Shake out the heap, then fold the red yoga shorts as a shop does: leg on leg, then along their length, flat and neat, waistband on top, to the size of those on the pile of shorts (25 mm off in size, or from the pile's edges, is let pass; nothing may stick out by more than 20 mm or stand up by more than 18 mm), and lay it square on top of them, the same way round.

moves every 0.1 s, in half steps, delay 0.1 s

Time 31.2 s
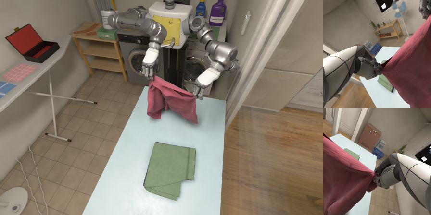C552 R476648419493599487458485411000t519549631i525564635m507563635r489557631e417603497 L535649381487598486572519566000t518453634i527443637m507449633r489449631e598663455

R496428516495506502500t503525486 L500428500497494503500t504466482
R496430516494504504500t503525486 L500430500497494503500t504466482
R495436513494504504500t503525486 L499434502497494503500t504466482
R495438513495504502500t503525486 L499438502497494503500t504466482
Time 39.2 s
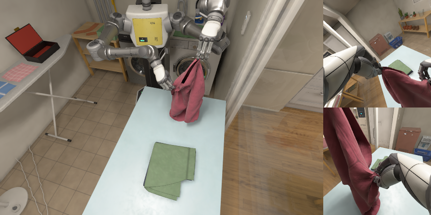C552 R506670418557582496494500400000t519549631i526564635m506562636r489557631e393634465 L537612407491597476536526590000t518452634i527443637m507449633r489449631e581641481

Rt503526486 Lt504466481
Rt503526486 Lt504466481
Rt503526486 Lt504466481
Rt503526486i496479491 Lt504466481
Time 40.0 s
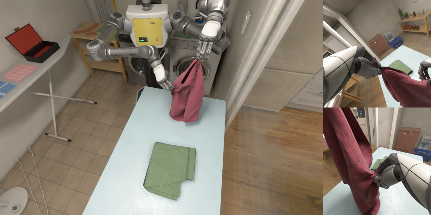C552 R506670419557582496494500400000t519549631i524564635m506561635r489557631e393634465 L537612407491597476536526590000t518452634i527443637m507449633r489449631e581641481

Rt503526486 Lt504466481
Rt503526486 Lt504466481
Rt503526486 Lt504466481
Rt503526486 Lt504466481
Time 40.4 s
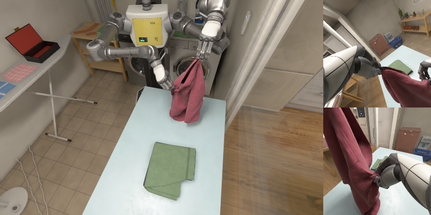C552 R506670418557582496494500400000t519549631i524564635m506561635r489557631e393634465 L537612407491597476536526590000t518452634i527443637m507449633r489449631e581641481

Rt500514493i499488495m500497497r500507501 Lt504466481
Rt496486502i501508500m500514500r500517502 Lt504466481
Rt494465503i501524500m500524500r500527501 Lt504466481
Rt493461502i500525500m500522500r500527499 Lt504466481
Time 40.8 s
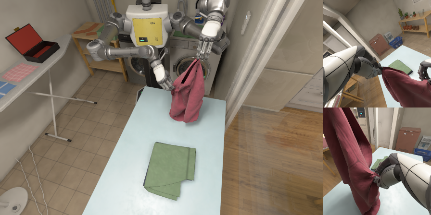C552 R506670418557582496494500400001t518547631i524566635m506565635r489565632e393634465 L537612407491597476536526590000t518452634i527443637m507449633r489449631e581641481

Rt496474501i500518500m500517500 Lt504466481
Rt499491500i500506500m500508500 Lt504466481
Lt504466481
Lt504466481
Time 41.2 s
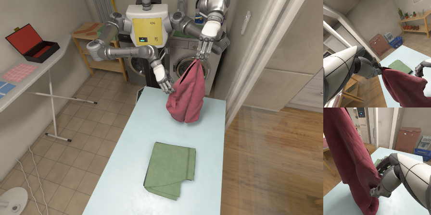C552 R506670418557582496494500400064t512510634i525591636m506590635r489591631e393634465 L537612407491597476536526590000t518452634i527443637m507449633r489449631e581641481

Lt504466481
Lt504466481
Lt504466481
Lt504466481
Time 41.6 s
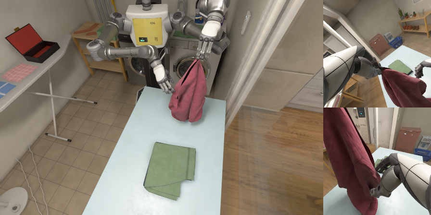C552 R506670419557582496494500400064t512511634i525591636m506591635r489592631e393634465 L537612407491597476536526590000t518452634i527443637m507449633r489449631e581641481

Lt504466481
R497498503 Lt504466481
R488500508499500497500 Lt504466481
R478502512500500496500 Lt504466481
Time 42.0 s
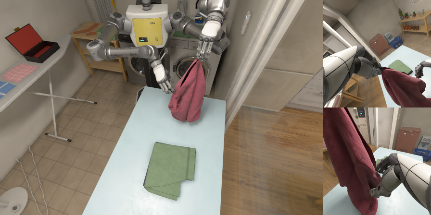C552 R506670418557582496494500400064t512511634i525591636m506591635r489592631e393634465 L537612407491597476536526590000t518452634i527443637m507449633r489449631e581641481

R468506515500500494500 Lt504466481
R463508515499500493500 Lt504466481
R462514514499500491500 Lt504466481
R463518517500500489500 Lt504466481
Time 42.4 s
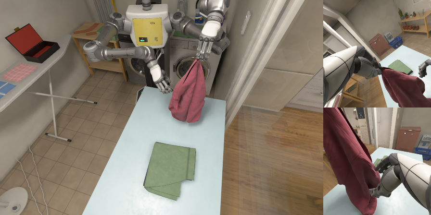C552 R500671421561579496494500400064t512511634i525591636m506591635r489592631e386637467 L537612407491597476536526590000t518452634i527443637m507449633r489449631e581641481

R465522516498500488500 Lt504466481
R468526515499498487500 Lt504466481
R471532514500498485500 Lt504466481
R473536513500500485500 Lt504466481
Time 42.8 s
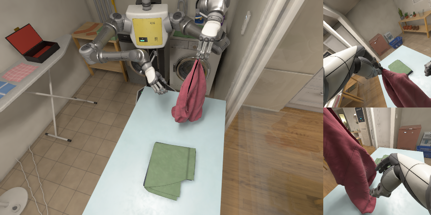C552 R494676423567574496494499400064t512511634i525591636m506591635r489592631e376643470 L537612407490597476536526590000t518452634i527443637m507449633r489449631e581641481

R475540513500500485500 Lt504466481
R478542512500500485500 Lt504466481
R480542511498500484500 Lt504466481
R485542511498500484500 Lt504466481
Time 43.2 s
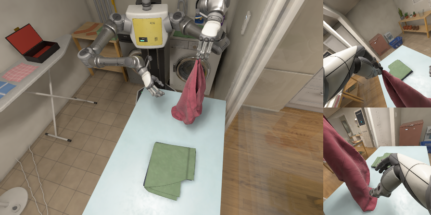C552 R489684425575566496494500400064t512511634i525591636m506591635r489592631e368654474 L537612407491597476536526590000t518452634i527443637m507449633r489449631e581641481

R488540508499500487500 Lt504466481
R492534508500500489500 Lt504466481
R496520505499500491500 Lt504466481
Lt504466481
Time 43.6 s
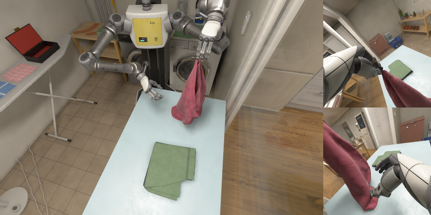C552 R487692427581559495494500400064t512511634i525591636m506591635r489592631e364664479 L537612407491597476536526590000t518452634i527443637m507449633r489449631e581641481

R498498504500500500500 Lt504466481
Lt504466481
Lt504466481
Lt504466481
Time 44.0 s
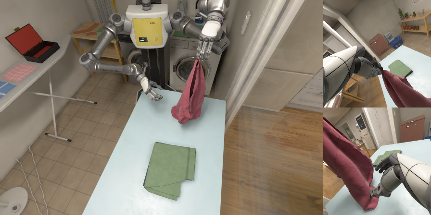C552 R487693427582557495494500400064t512511634i525591636m506591635r489592631e363665479 L537612407491597476536526590000t518452634i527443637m507449633r489449631e581641481

Lt504466481
Lt504466481
Lt504466481
Lt504466481
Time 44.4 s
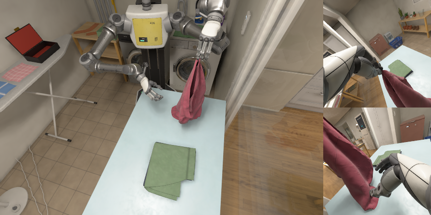C552 R487693427582557495494500400064t512511634i525591636m506591635r489592631e363665479 L537612407491597476536526590000t518452634i527443637m507449633r489449631e581641481

Lt504466481
Lt504466481
Lt504466481
Lt504466481
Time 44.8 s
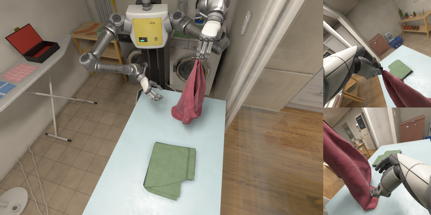C552 R487693427582557495494500400064t512511634i525591636m506591635r489592631e363665479 L537612407491597476536526590000t518452634i527443637m507449633r489449631e581641481

Lt504466481
Lt504466481
Lt504466481
Lt504466481
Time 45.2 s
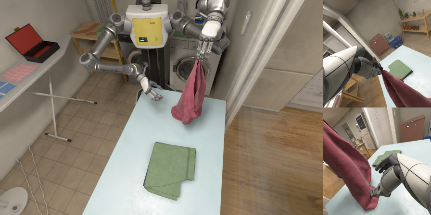C552 R487693427582557495494500400064t512511634i525591636m506591635r489592631e363665479 L537612407491597476536526590000t518452634i527443637m507449633r489449631e581641481

Lt504466481
Lt504466481
Lt504466481
Lt504466481
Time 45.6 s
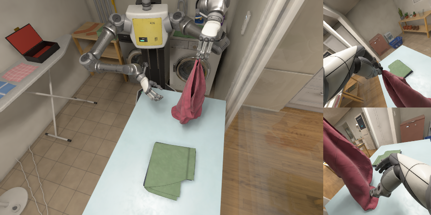C552 R487693427582557495494500400064t512511634i525591636m506591635r489592631e363665479 L537612407491597476536526590000t518452634i527443637m507449633r489449631e581641481

Lt504466481
Lt504466481
Lt504466481
Lt504466481
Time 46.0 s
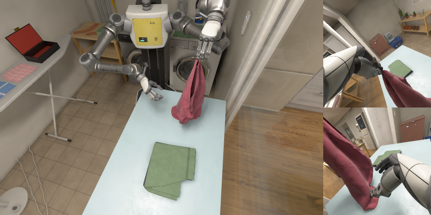C552 R487693427582557495494500400064t512511634i525591636m506591635r489592631e363665479 L537612407491597476536526590000t518452634i527443637m507449633r489449631e581641481

Lt504466481
Lt504466481
Lt504466481
Lt504466481
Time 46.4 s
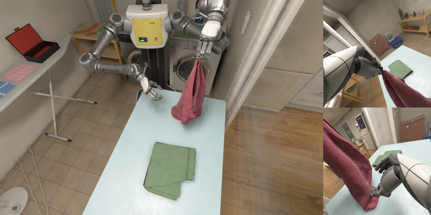C552 R487693427582557495494500400064t512511634i525591636m506591635r489592631e363665479 L537612407491597476536526590000t518452634i527443637m507449633r489449631e581641481

Lt504466481
Lt504466481
Lt504466481
Lt504466481
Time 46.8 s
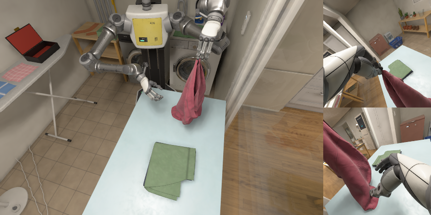C552 R487693427582557495494500400064t512511634i525591636m506591635r489592631e363665479 L537612407491597476536526590000t518452634i527443637m507449633r489449631e581641481

L497496501498506499500t504466481
L497494501501514498500t504466481
L497494501501518498500t504466481
L497494501501520498500t504466481
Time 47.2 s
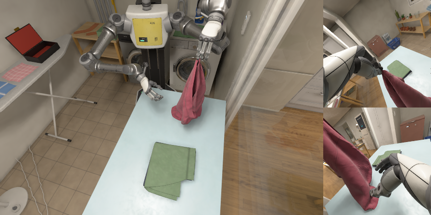C552 R487693427582557495494500400064t512511634i525591636m506591635r489592631e363665479 L537611406490597477542525587000t518452634i527443637m507449633r489449631e581641481

L498496499502522496500t504466481
L498496499502524496500t504466481
L498494499502526496500t504466482
L498494499502526496500t504466482
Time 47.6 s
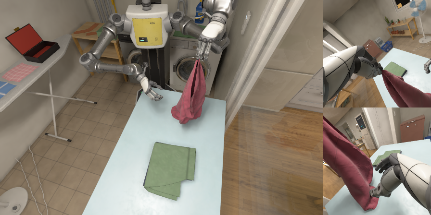C552 R487693427582557495494500400064t512511634i525591636m506591635r489592631e363665479 L537612406488597480556523580000t518452634i527443637m507449633r489449631e580639481

L498494499502528496500t504466481
L496494498502528496500t504466481
L496494498502528496500t504466481
L496494498502530496500t504466481
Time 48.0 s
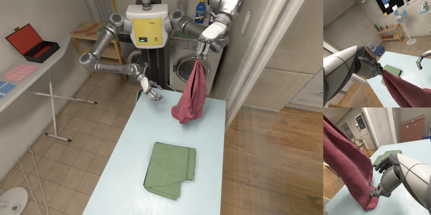C552 R487693427582557495494500400064t512511634i525591636m506591635r489592631e363665479 L537611405487598484572520567000t518452634i527443637m507449633r489449631e578636479

L496494498502532496500t504466481e484470491
L496496498503532497500t504466481e491458496
L498494499503530497500t504466482e493456501
L498494499502530496500t504466482e488452497
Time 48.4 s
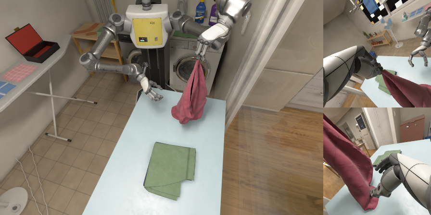C552 R487693427582557495494500400064t512511634i525591636m506591635r489592631e363665479 L537611404487598489586517549000t518452634i527443637m507449633r489449631e576630478

L496494498502532496500t504466481e480452496
L496494498502530496500t504466481
L496494498502530496500t504466481
L496496498502528496500t504466482
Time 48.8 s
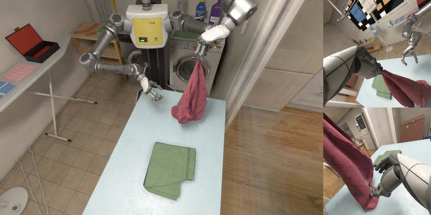C552 R487693427582557495494500400064t512511634i525591636m506591635r489592631e363665479 L537611403487599493595514529000t518452634i527443637m507449633r489449631e573620477

L496496498502528496500t504466482
L496496500502526494500t504466481
L495496502502526494500t504466481
L493496501502524496500t504466482e443424496
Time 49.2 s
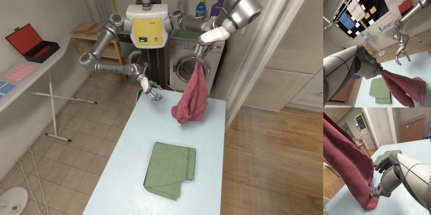C552 R487693427582557495494500400064t512511634i525591636m506591635r489592631e363665479 L537611402489599497599512509000t518452634i527443637m507449633r489449631e564612474

L492496503502522496500t504466482e437408506
L501492509499516497500t504466482e436416508
Lt504466481e455452505
Lt504466481m498506497
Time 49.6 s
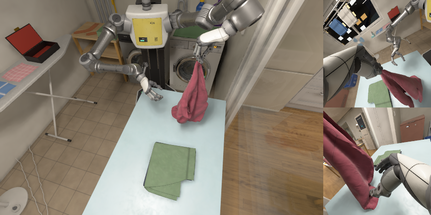C552 R487693427582557495494500400064t512511634i525591636m506591635r489592631e363665479 L536610401490599500599510495000t518452634i527443637m507449633r489449631e553597475

L499502508499500497500t504466482
Lt504466482
Lt504467481
Lt504467482
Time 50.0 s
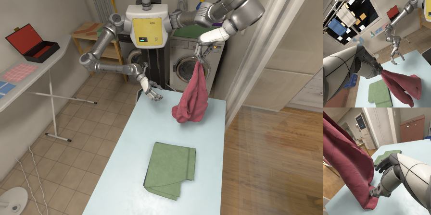C552 R487693427582557495494500400064t512511634i525591636m506591635r489592631e363665479 L537610401491600499599509495000t518452634i527443637m505452632r489449631e551595475

Lt504467481
L495498511t504467481
Lt504467481
Lt504466482
Lt504466482
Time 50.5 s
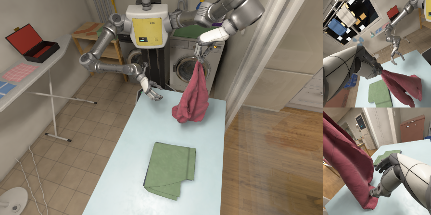C552 R487693427582557495494500400064t512511634i525591636m506591635r489592631e363665479 L537610401491600499599509495000t518452634i527443637m505452632r489449631e551594475

Lt504466482
Lt504466481
Lt504467481
Lt504467481
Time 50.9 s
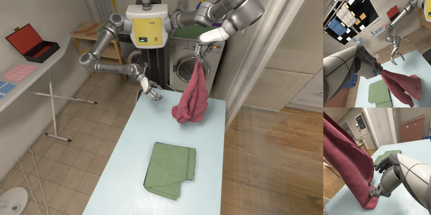C552 R487693427582557495494500400064t512511634i525591636m506591635r489592631e363665479 L537610401491600499599509495000t518452634i527443637m505452632r489449631e551594475

Lt504467481
Lt504466482
Lt504466482
Lt504466482
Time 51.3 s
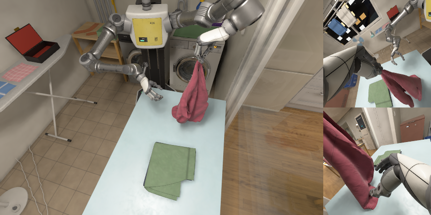C552 R487693427582557495494500400064t512511634i525591636m506591635r489592631e363665479 L537610401491600499599509495000t518452634i527443637m505452632r489449631e551594475

Lt504467481
Lt504467481
Lt504467481
Lt504467482
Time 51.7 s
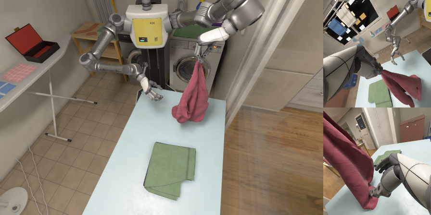C552 R487693427582557495494500400064t512511634i525591636m506591635r489592631e363665479 L537610401491600499599509495000t518452634i527443637m505452632r489449631e551594475

Lt504467482
Lt504467482
Lt504467482
Lt504467482
Lt504467482
Lt504467482
Lt504467482
R499494502 L495496511t504467482e494498498
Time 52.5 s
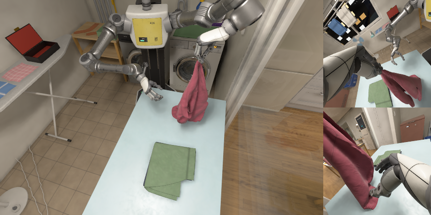C552 R487693427582557495494500400064t512511634i525591636m506591635r489592631e363665479 L537610401491600499599509495000t518452634i527443637m505452632r489449631e551594475

R499484502e502490501 L495486511t504467482e493486497
R498470504e502476501 L495472511t504467482e491472496
R498458506e500462500 L495458511t504467482e482458497
R498448504e501452498 L497448512t504467482e474448496
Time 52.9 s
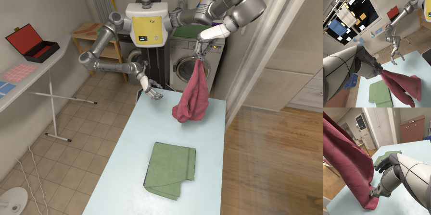C552 R487689427582557495494500400064t512511634i525591636m506591635r489592631e363663479 L537606401491600499599509495000t518452634i527443637m505452632r489449631e551591475

R497444501e502448496 L495444511t504467482e479446498
R497446501e502448496 L495448511t504467482e490452498
R499448502e501450498 L496450509t504467482e496456498
R500452504e503454499 L498454510t504467482e497458497
